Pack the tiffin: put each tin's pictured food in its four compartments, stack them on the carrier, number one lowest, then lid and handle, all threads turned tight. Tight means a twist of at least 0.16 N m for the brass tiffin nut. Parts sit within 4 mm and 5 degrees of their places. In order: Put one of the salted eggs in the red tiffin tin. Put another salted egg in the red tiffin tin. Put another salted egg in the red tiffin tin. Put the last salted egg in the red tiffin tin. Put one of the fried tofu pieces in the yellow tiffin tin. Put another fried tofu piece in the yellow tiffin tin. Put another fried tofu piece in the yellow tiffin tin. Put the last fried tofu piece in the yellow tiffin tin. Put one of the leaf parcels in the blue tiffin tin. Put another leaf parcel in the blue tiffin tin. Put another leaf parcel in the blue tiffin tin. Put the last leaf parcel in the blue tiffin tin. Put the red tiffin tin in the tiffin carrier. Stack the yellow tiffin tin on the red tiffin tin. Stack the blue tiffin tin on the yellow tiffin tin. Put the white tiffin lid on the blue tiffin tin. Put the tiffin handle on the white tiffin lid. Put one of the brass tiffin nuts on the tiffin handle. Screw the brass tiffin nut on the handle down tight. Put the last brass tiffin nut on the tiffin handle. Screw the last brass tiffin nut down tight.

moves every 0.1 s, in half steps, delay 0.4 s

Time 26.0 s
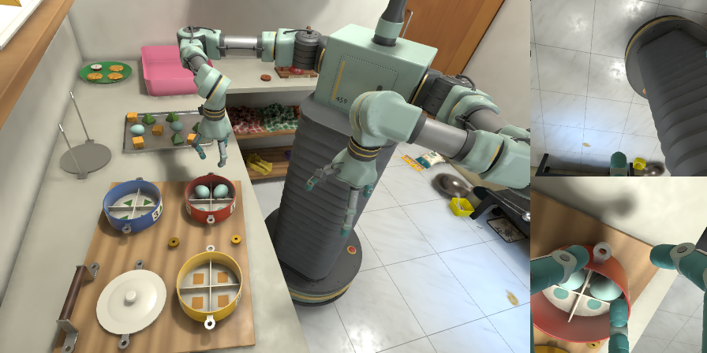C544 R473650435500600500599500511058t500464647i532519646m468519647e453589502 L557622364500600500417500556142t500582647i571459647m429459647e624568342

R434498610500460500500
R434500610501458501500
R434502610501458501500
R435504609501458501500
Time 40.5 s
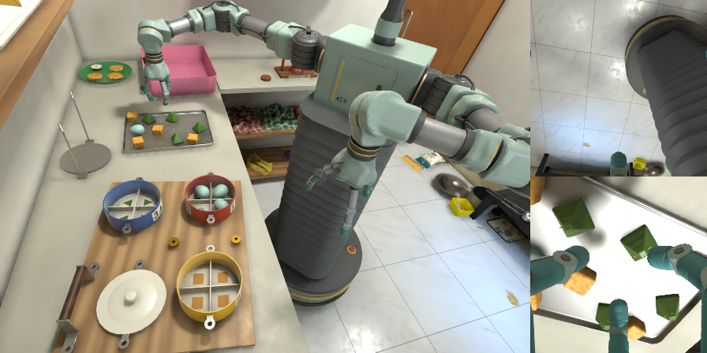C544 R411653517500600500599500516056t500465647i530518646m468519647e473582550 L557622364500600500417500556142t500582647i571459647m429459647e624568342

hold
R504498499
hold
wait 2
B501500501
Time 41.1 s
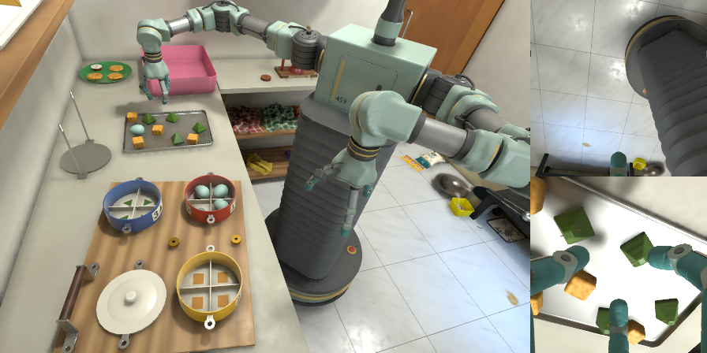C544 R411653517500600501599500516056t500465647i530518646m468519647e473582550 L557622364500600500417500556142t500582647i571459647m429459647e624568342

B508497505
R503496500 B520492511
B533487518
B540484523
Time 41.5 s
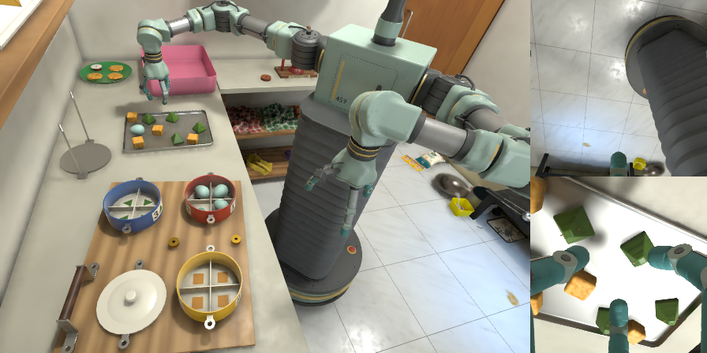C544 R411654517500600500599500516056t500465647i530518646m468519647e473582550 L557622364500600500417500556142t500582647i571459647m429459647e624568342

B541484524
B534486519
B521492512
hold
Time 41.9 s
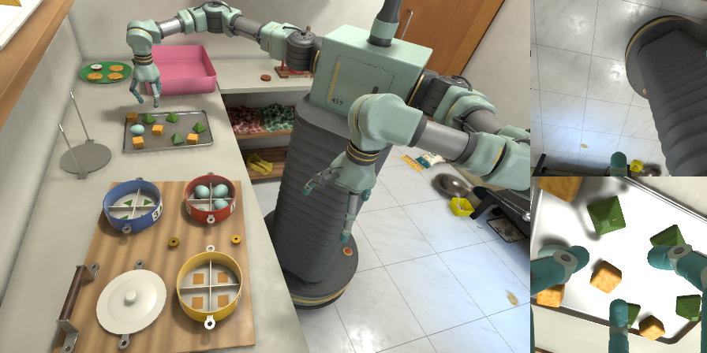C544 R399653502500600500598500520056t500465647i530518646m468519647e459582537 L552622356500600500414500552142t500582647i571459647m429459647e620568337

hold
hold
hold
hold
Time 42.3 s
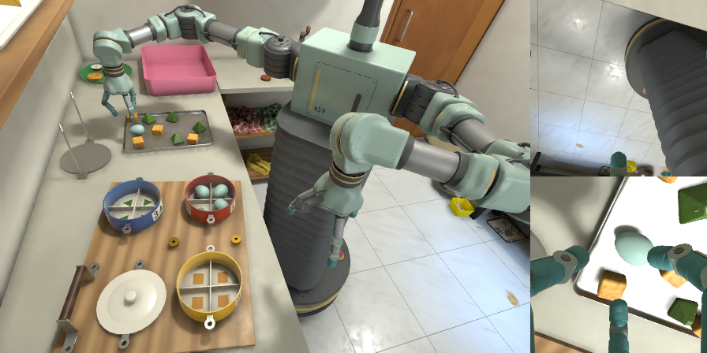C544 R388655486501600501597499524056t500465647i530518646m468519647e448582526 L546623346501600501412500548142t500582647i571459647m429459647e617568332

hold
hold
hold
hold
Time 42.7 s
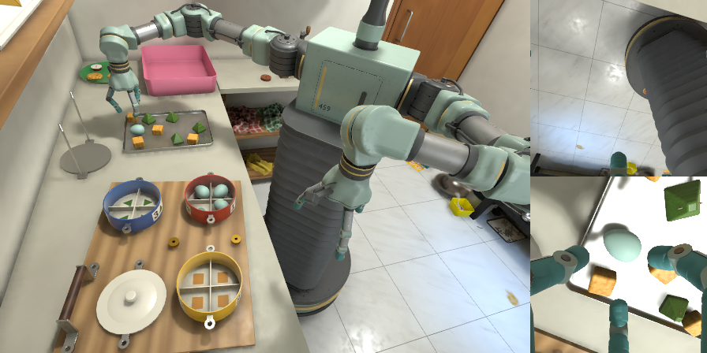C544 R390653488500600500597500524056t500465647i530518646m468519647e448582526 L549622348500600500413500549142t500582647i571459647m429459647e617568332

hold
hold
R501516499500502500500t500498500i502501500
R501536499
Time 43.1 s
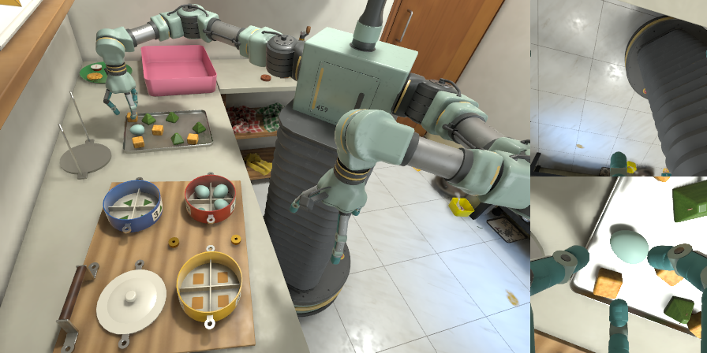C544 R390654488500600501597500524056t500465647i530518646m468519647e448582526 L548622348500600500413500548142t500582647i571459647m429459647e617568332

R503562500500504500500
R503576500499506501500
R503574500
R503560500
